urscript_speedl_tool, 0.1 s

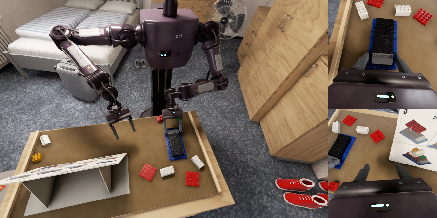R -161 661 386, 34 77 -55, -85 0 -52, 76. L 88 736 455, 10 77 -63, -99 0 -16, 78. Base. Camera 781, 4 77 64, 100 -5 0

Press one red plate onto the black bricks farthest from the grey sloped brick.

speedl(in_tool([0.000, 0.000, 0.000, 0.00, 0.00, 0.00]), a=5) # right
rq_move(78) # right
speedl(in_tool([0.110, -0.012, -0.033, -0.03, 0.00, 0.03]), a=5) # left
rq_move(73) # left
set_base([0.000, 0.000, 0.00])
